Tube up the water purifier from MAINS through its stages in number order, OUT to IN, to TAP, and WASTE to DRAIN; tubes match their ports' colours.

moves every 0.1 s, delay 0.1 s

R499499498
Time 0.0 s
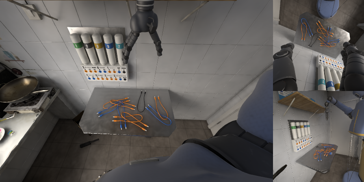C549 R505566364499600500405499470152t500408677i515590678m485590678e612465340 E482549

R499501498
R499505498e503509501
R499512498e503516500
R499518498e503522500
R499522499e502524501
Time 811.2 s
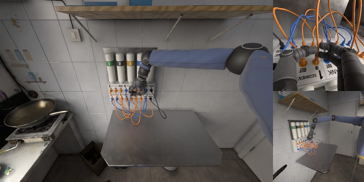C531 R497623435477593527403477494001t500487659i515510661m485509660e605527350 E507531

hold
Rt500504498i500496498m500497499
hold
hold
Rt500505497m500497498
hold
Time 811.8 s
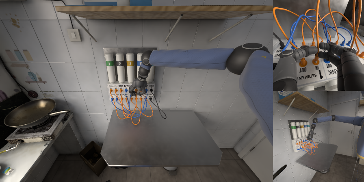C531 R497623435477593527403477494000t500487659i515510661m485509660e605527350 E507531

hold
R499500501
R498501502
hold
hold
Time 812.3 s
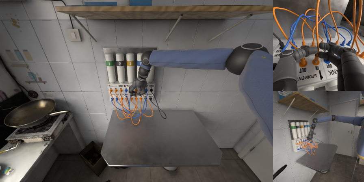C531 R497624435477593527403477494000t500487659i515510661m485509660e605527351 E507531

Rt500504498m500497499
hold
hold
R499500503
R499501504
hold
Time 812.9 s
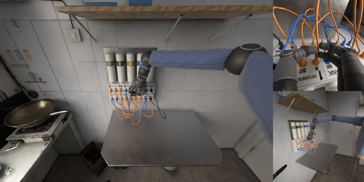C531 R496624436477593527403477494000t500487659i515510661m485509660e605528351 E507531

hold
hold
hold
hold
R499500501
R498501501
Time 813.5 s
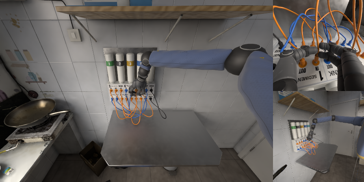C531 R496624436477593527403477494000t500487659i515510661m485509660e604528351 E507531

hold
hold
R499499501
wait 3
R499499502
hold
R499500502
R499500503
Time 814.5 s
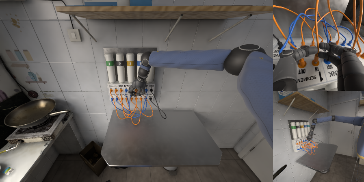C531 R496625437477593527403477494000t500487659i515510661m485509660e604528351 E507531

R499500505
R500499505
R501498506
R501496506
R502495507
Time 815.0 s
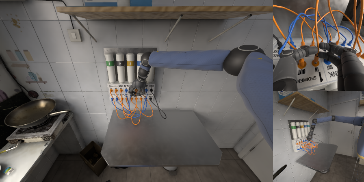C531 R496625437477593527403477494000t500487659i515510661m485509659e604529352 E507531

hold
hold
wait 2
R500498503
R499499502
R499500499
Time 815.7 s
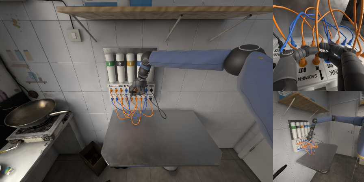C531 R497624438477593527403477494000t500487659i515510661m485510660e604528352 E507531

R498500496
R499499495
R499498494
Rm500497499
R499498496
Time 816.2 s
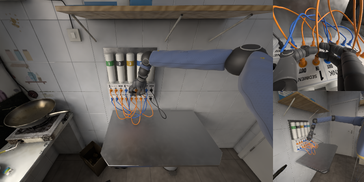C531 R497624436477593527403477494000t500487659i515510661m485509660e605528350 E507531

hold
hold
hold
hold
R498499499
R498498501
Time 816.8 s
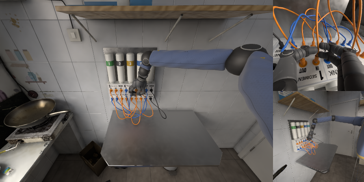C531 R497624436477593527403477494000t500487659i515510661m485509660e605528350 E507531

R499499501
R499500502
R499500503t500503498i500497498m500498499
R499498504
R499498505
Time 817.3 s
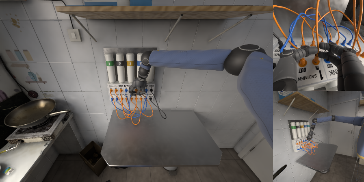C531 R497624437477593527403477494000t500487659i515510661m485509660e604528351 E507531

R499499505i500496498
Rm500497499
Rt500504498
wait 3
R500497504
R501496503
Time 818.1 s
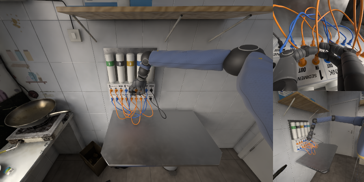C531 R496624438477593527403477494000t500487659i515510661m485509659e604529352 E507531

R501495503
R501495504
hold
R500497505
hold
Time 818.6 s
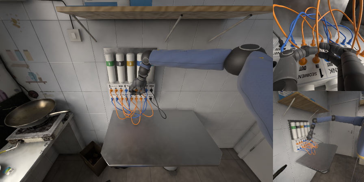C531 R497623438477593527403477494000t500487659i515510661m485510660e604528351 E507531

R500499506i500495498m500496499
Ri500496498
Rm500497499
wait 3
R501499504
Rt500503498
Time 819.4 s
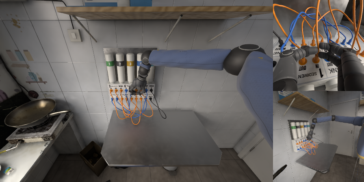C531 R497623438477593527403477494000t500487659i515510660m485510660e604528352 E507531

Rt500501499i500499499m500499500
Rt500498499i500503499m500503500
Rt500496500i500506500m500506501
R500498503t500495500i500505500m500506501
Ri500504500m500506502
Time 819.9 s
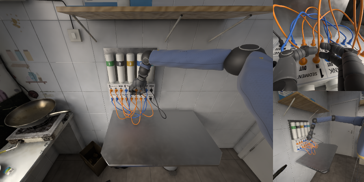C531 R497623438477593527403477494004t500486658i515513660m485512659e604528352 E507531

Rt500496501
Rt500496501i500501500m500501500
R500498500500499499500i500499500m500499500
R501499499501495492500t500496502i500499500e481486503
R501499499502491484500
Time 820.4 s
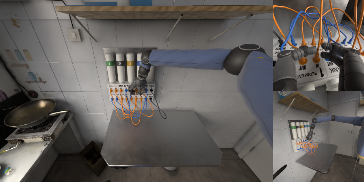C531 R497623438477593527403478495011t500483658i515517660m485517660e604528351 E507531

R501499498503487478500
R501498499503485476500
R502496500503481478500
R503496502503478481500
R504498502502479485500
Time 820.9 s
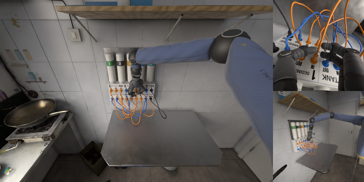C531 R498624437502596529405511471011t500483658i515516660m485516660e584515353 E507531

R502499501501484490500t500497501
R500500500501491495500t500501500
Rt500502499i500498499
Rt500503499
Ri500497499
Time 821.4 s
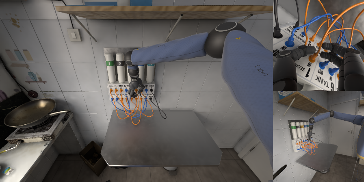C531 R500624438510594533417526451013t500481659i515518661m485516660e578511353 E507531

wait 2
Ri500497499
Rt500504500i500494500m500495500
R497498499
R497498501t500504500i500500499m500495500
R498499505t500504500i500501499m500494500
